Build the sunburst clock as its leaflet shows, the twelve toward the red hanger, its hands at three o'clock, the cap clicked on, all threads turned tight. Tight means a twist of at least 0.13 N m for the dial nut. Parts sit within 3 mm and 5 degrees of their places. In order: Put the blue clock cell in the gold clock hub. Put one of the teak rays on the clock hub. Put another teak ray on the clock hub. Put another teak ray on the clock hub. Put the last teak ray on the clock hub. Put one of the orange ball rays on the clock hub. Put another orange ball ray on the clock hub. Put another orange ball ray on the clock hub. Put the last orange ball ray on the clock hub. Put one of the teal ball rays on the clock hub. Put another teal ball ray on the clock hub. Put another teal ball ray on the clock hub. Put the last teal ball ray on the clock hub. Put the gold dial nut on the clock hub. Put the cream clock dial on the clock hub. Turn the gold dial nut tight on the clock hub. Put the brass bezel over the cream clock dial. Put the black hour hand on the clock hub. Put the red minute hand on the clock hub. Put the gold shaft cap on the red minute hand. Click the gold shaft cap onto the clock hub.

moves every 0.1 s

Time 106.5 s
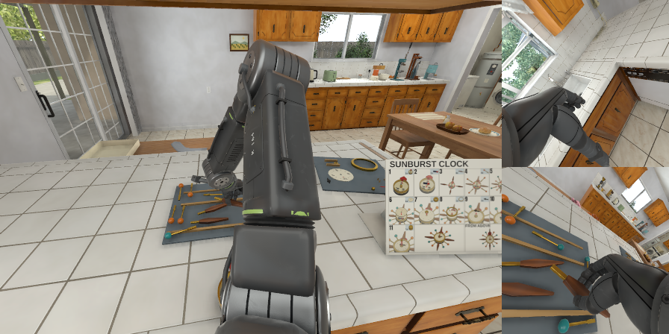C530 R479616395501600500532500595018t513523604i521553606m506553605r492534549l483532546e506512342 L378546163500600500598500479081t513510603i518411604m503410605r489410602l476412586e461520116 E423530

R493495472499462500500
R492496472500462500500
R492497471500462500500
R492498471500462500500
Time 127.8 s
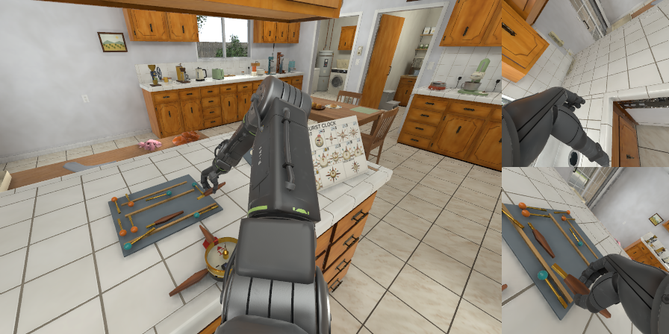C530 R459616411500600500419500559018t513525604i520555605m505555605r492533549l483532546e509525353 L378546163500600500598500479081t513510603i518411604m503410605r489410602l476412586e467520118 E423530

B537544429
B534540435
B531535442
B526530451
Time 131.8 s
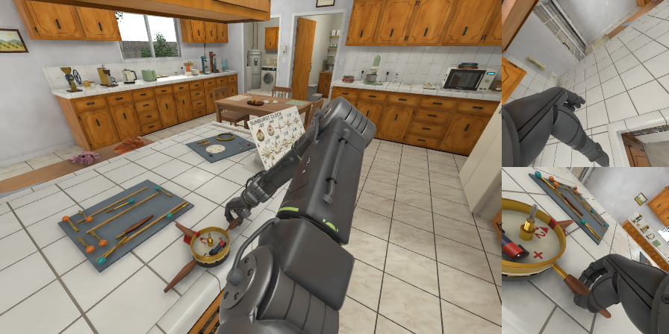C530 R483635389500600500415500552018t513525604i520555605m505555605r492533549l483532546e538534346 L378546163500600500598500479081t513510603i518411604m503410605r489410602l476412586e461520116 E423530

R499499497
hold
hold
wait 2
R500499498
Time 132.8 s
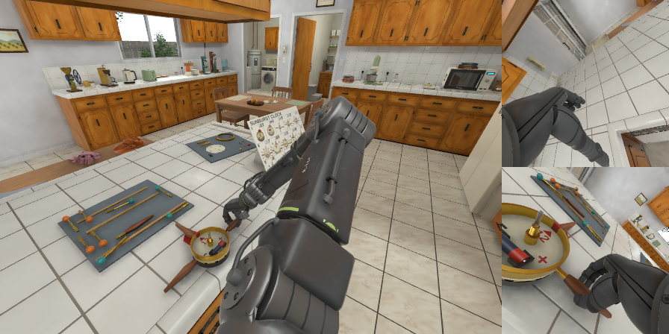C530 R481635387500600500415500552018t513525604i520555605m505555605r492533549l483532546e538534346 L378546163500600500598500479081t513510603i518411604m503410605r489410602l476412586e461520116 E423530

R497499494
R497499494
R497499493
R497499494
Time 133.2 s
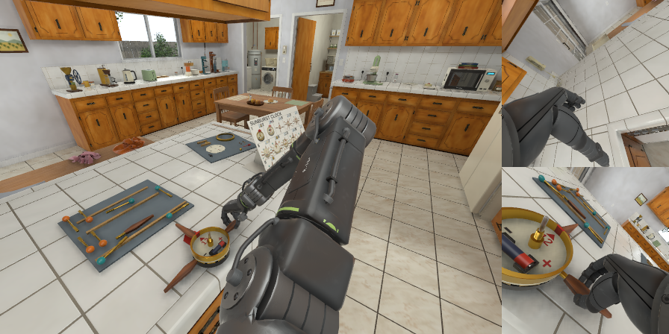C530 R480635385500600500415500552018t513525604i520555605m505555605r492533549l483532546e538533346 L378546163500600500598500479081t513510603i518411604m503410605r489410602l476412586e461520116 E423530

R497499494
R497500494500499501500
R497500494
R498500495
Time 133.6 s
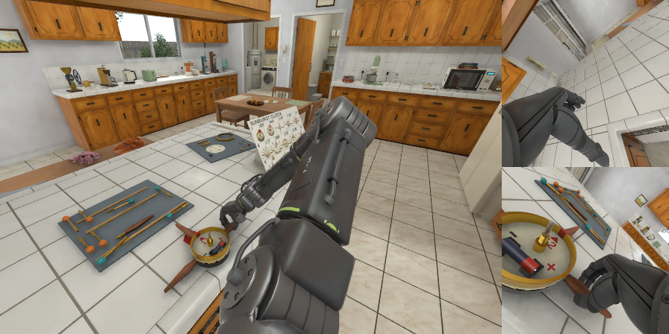C530 R479635383500600500414499552018t513525604i520555605m505555605r492533549l483532546e538534346 L378546163500600500598500479081t513510603i518411604m503410605r489410602l476412586e461520116 E423530

hold
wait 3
Rt501512496i499494498m500494498l499500500
Rt500504499i500498499m500498499l499500500
Rt500499500i500501500m500501500l501500500
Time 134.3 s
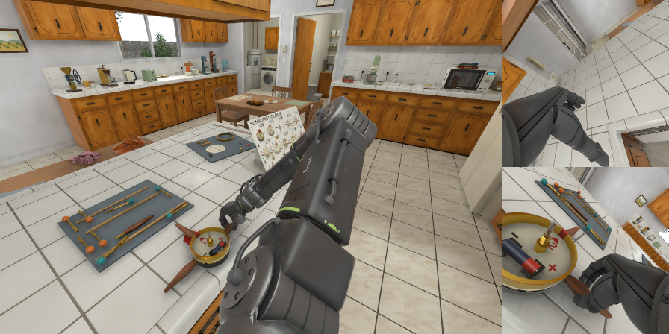C530 R479635383499600500414499552019t513524604i520555605m505555605r492533549l482532546e539534346 L378546163500600500598500479081t513510603i518411604m503410605r489410602l476412586e461520116 E423530

Rt500499500i500501500l501500500
Rt500499500i500502500m500502500
Rt500498500i500503500m500502500
Rt500494500i500506500m500506500r500500501l500500501
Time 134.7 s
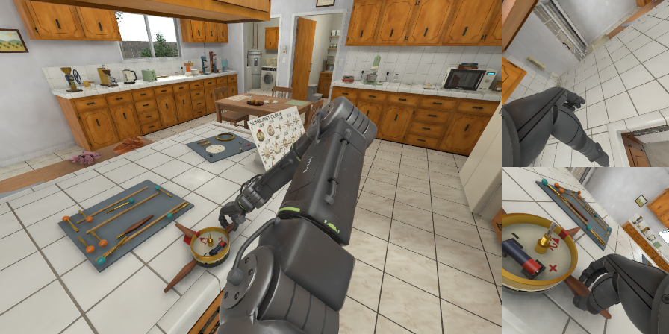C530 R479635383499600500414499552023t513522604i520558605m505557605r492533549l483532546e539534346 L378546163500600500598500479081t513510603i518411604m503410605r489410602l476412586e461520116 E423530

Rr500500503
Ri500503500
Rl500500501
Rr500500502l500500501
Rl500500501
R501497499r500500502l500500501
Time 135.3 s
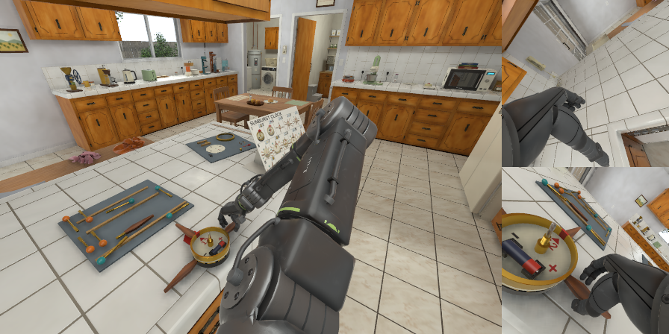C530 R479635383499600500414499552033t512517604i520562605m505562605r492533553l482532547e539534346 L378546163500600500598500479081t513510603i518411604m503410605r489410602l476412586e461520116 E423530

R501488500l500500501
R501477500r500500502l500500501
R501470499
R501469499l500500501
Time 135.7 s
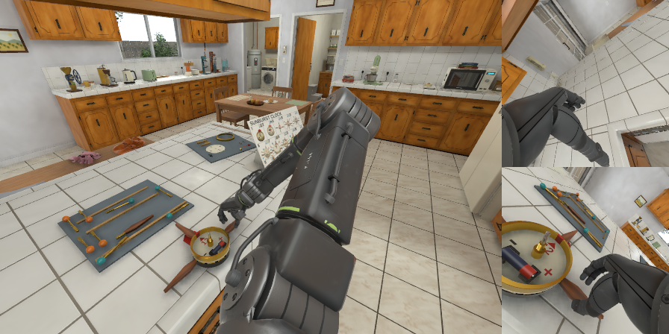C530 R479629383500600500414499552033t512516604i520562605m505562605r492533555l482532549e538529344 L378546163500600500598500479081t513510603i518411604m503410605r489410602l476412586e461520116 E423530

R500477499
R500487499l500501501
hold
R501498500
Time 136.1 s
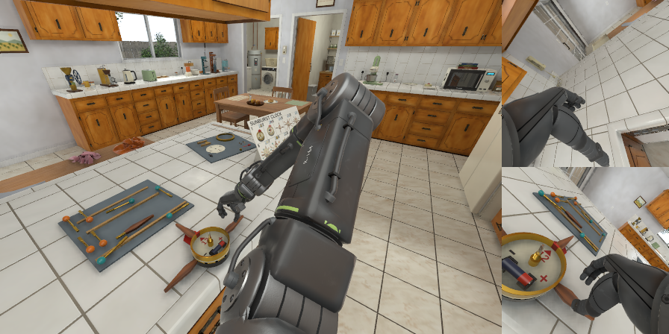C530 R479624383500600500414499552034t512516604i520562605m505562605r492533555l482533550e537524342 L378546163500600500598500479081t513510603i518411604m503410605r489410602l476412586e461520116 E423530

hold
hold
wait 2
R497500503502500501500
R487500512505499502500
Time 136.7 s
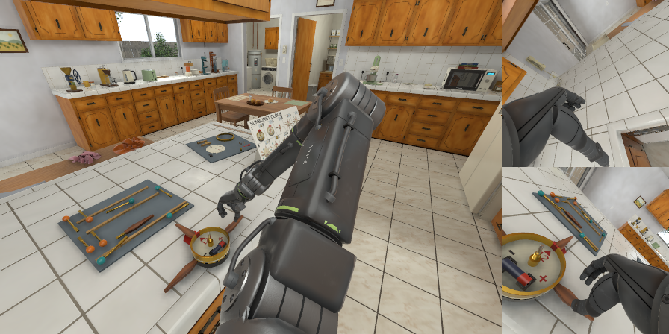C530 R478624383499600501414499552034t512516604i520562605m505562605r492533555l482533550e537524342 L378546163500600500598500479081t513510603i518411604m503410605r489410602l476412586e461520116 E423530

R473501525510498504500
R456501539515498506500
R439499550519499507500e485546526
R424497557521501507500e476558530
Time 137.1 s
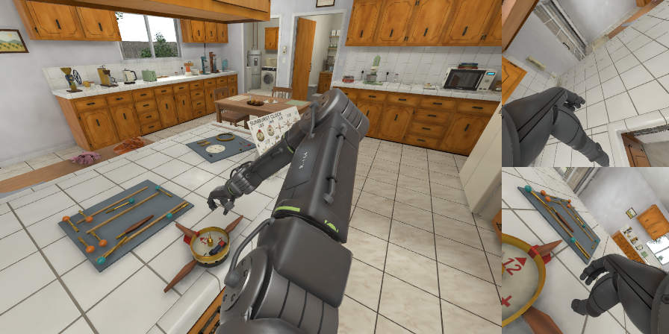C530 R466624394494599514414487549034t512516604i520562605m505562605r492533555l482533550e534533348 L378546163500600500598500479081t513510603i518411604m503410605r489410602l476412586e461520116 E423530

R414493558521504506500e467566530
R408492552518507504500e457572527
R406492540512508501500
R405494524504507498500
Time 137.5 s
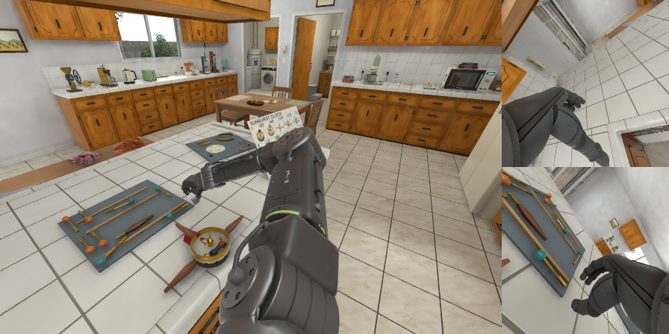C530 R437623412490594534417474549034t512516604i520562605m505562605r492533555l482533550e521554356 L378546163500600500598500479081t513510603i518411604m503410605r489410602l476412586e461520116 E423530

R407498504496504495500
R411502484488499494500
R416504465483493493500
R423503451480488494500
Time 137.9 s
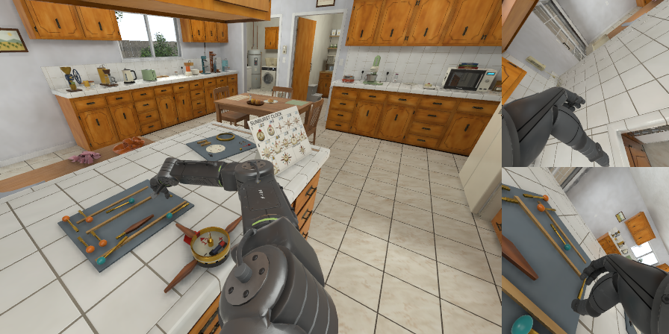C530 R409623411497597524417484553034t512516604i520562605m505562605r492533555l482533550e497572357 L378546163500600500598500479081t513510603i518411604m503410605r489410602l476412586e461520116 E423530

R432501444480484495500e434521481
R445499446483484497500
R460498455487486498500
R476498470491491499500
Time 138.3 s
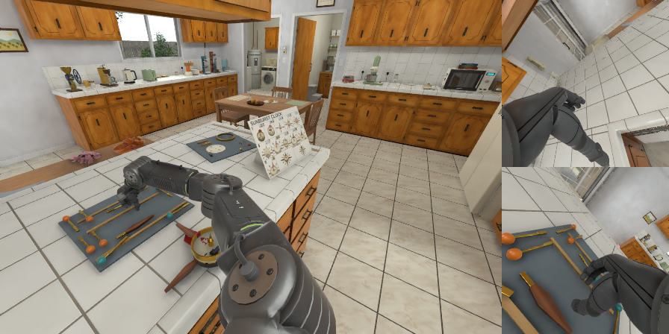C530 R389624393500600504408499540034t512516604i520562605m505562605r492533555l482533550e479578351 L378546163500600500598500479081t513510603i518411604m503410605r489410602l476412586e462520116 E423530

R488498484495495500500
R496499493
hold
hold
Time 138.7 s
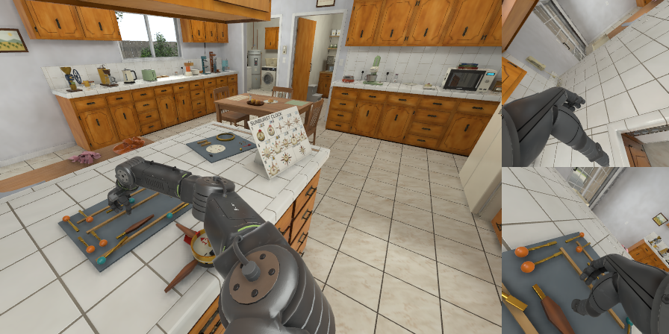C530 R386624389501600500407501536034t512516604i520562605m505562605r492533555l482533550e475578350 L378546163500600500598500479081t513510603i518411604m503410605r489410602l476412586e461520116 E423530

hold
R509508494
R518517490501500501500
R523526489
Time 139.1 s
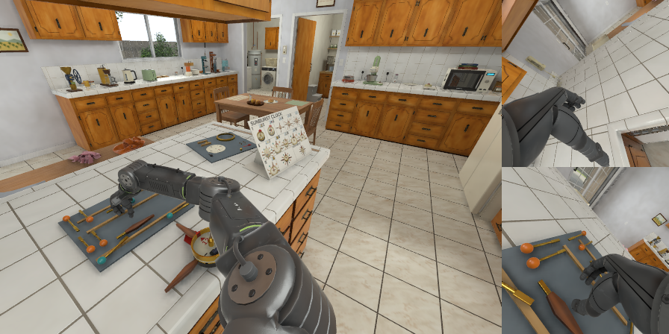C530 R389627387500600501407500536034t512516604i520562605m505562605r492533555l482533550e479579351 L378546163500600500598500479081t513510603i518411604m503410605r489410602l476412586e462520116 E423530

R522529489
R515529492
R508525495
R503517498
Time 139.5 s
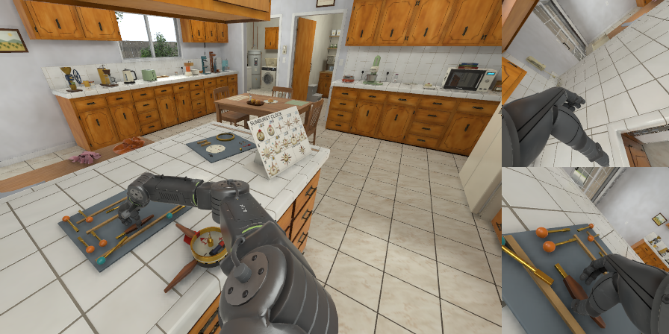C530 R393636385500600501407499536034t512516604i520562605m505562605r492533555l482533550e485582352 L378546163500600500598500479081t513510603i518411604m503410605r489410602l476412586e461520116 E423530

hold
hold
hold
hold
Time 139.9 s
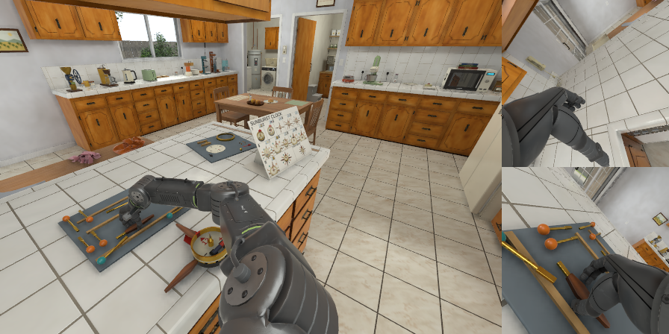C530 R393638385500600501407499536034t512516604i520562605m505562605r492533555l482533550e485583352 L378546163500600500598500479081t513510603i518411604m503410605r489410602l476412586e461520116 E423530

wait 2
Rt500505500i500496500m500495500
hold
Rm500495500
R501499499t500504500i500497500m500495500
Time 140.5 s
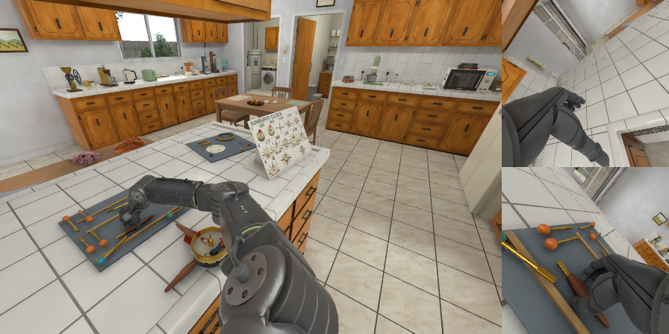C530 R393638385500600500407499536025t513521604i520559605m505558605r492533555l482533550e485583352 L378546163500600500598500479081t513510603i518411604m503410605r489410602l476412586e461520116 E423530

Rt500504500i500497500m500495500
Ri500496500m500495500
Rt500499500m500499500
Rt500506499i499499500m500497499
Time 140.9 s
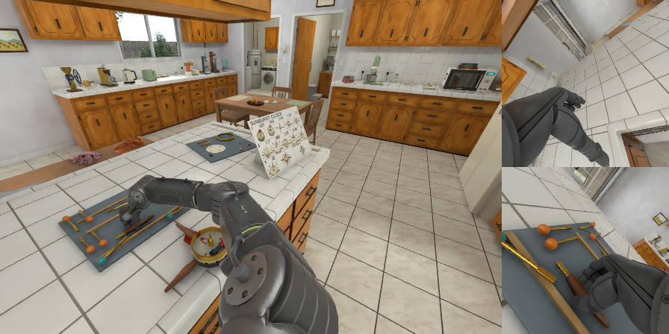C530 R393638385500600501407499536021t513522605i520556605m505554606r492533555l482533550e485583352 L378546163500600500598500479081t513510603i518411604m503410605r489410602l476412586e461520116 E423530

Rt501513496i499497499m500495497r500500498l500500498
Rt502519494i499494498m500492496l501500498
Ri499493498r500500497
Ri499492498m499490497l501501498
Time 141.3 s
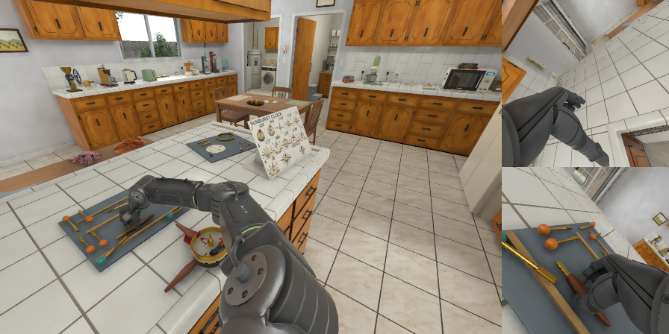C530 R393638385500600501407500536018t513525604i520557605m506554605r492533553l482533548e485583352 L378546163500600500598500479081t513510603i518411604m503410605r489410602l476412586e461520116 E423530

Rr500500498
Rr500500498l500500498
Rr500500498l500500498
hold
Rm500491496r500500498l501499500
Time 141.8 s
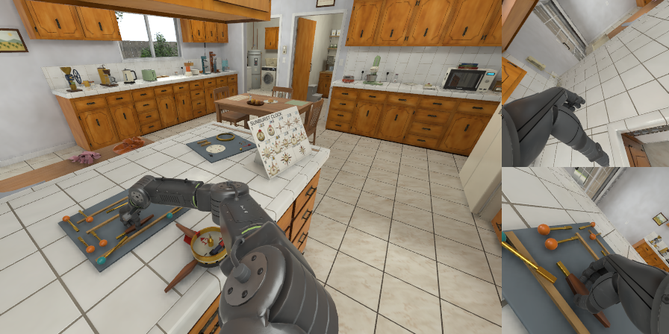C530 R393638385500600501407499536018t513524604i520556605m505554606r492533551l482534545e485583352 L378546163500600500598500479081t513510603i518411604m503410605r489410602l476412586e461520116 E423530

hold
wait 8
R501488499 L504504514
R501476499 L507509530
R501459500 L511514551
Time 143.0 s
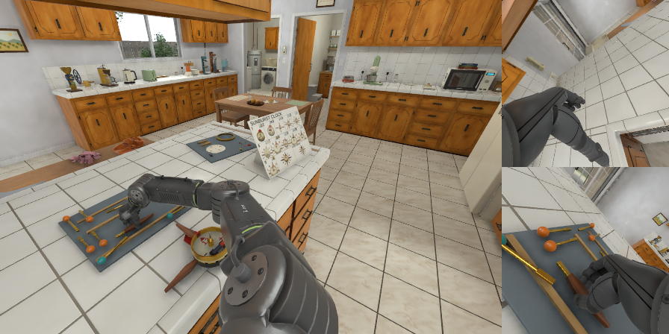C530 R393635385500600501407500536018t513524604i520556605m505554605r492533549l483532546e485582353 L379547167500600500598500479081t513510603i518411604m503410605r489410602l476412586e461518117 E423530

R501449500 L514518565
R501449500 L515521574
R501456500 L516522575
R501471499 L514520565e478478536
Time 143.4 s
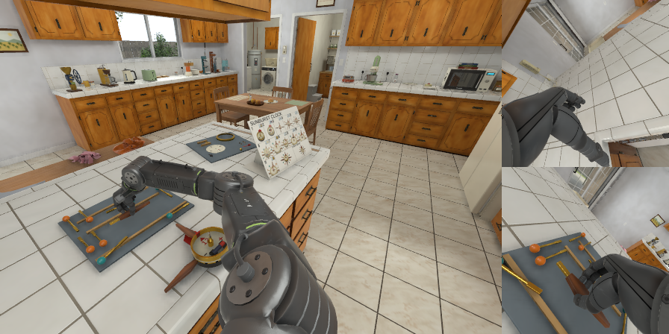C530 R393620385499600501407499536018t513524604i520556605m505554605r492533549l483532546e486577354 L382553189500600499598500480081t513510603i518411604m503410605r489410602l476412586e457507128 E423530

L512516551e476491526
L508510531e481500514
L504505515
L502502504
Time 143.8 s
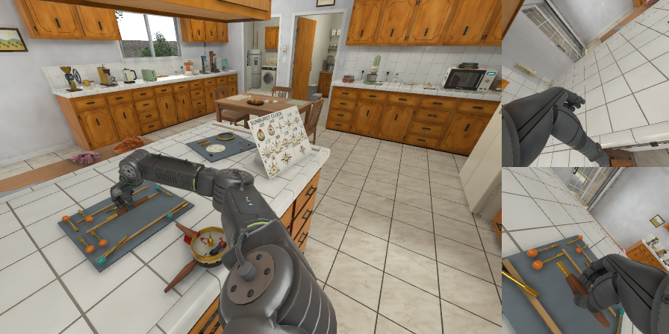C530 R393616385500600500407500536018t513524604i520556605m505554605r492533549l483532546e487576354 L385557202500600499598499479081t513510603i518411604m503410605r489410602l476412586e451505134 E423530

hold
hold
hold
hold
hold
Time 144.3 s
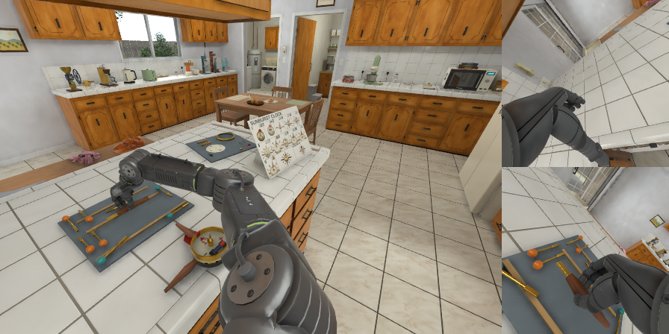C530 R393616385500600500407500536018t513524604i520556605m505554605r492533549l483532546e487576354 L385557202500600500598500479081t513510603i518411604m503410605r489410602l476412586e450505134 E423530

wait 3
L502499498
R501498498 L502499497
hold
hold
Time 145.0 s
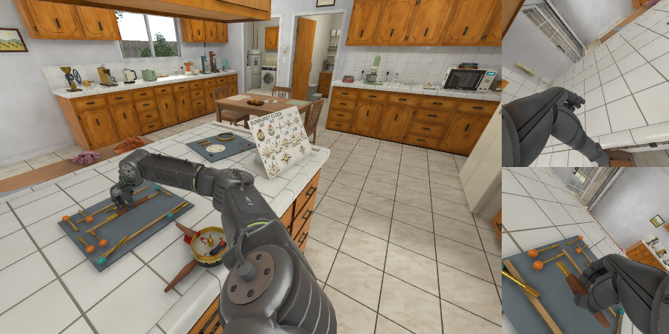C530 R393616385500600500407500536018t513524604i520556605m505554605r492533549l483532546e487576354 L385557202500600500598500479081t513510603i518411604m503410605r489410602l476412586e451505134 E423530

hold
hold
B498503500
B491513501
B482526502
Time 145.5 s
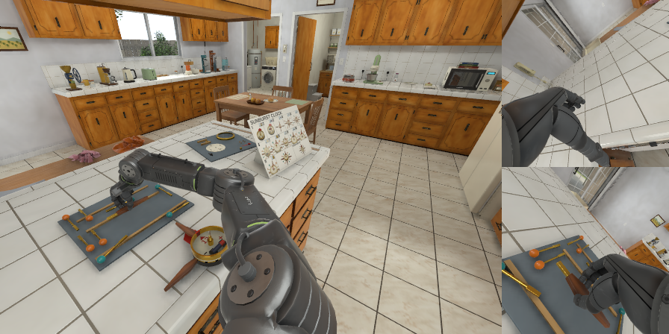C530 R394617384500600500407500536018t513524604i520556605m505554605r492533549l483532546e488575352 L386557202501600499598499479081t513510603i518411604m503410605r489410602l476412586e452505132 E423530

B474536502
B471540502
B473538502
B479530502
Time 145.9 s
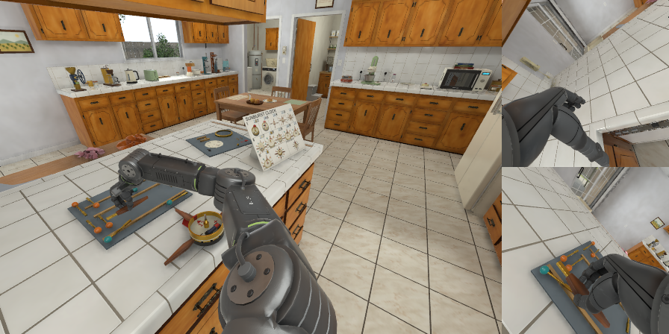C530 R393614385499600501407499536018t513524604i520556605m505554605r492533549l483532546e486576356 L386557202500600501598500479081t513510603i518411604m503410605r489410602l476412586e450506135 E423530

B488517501
hold
hold
hold
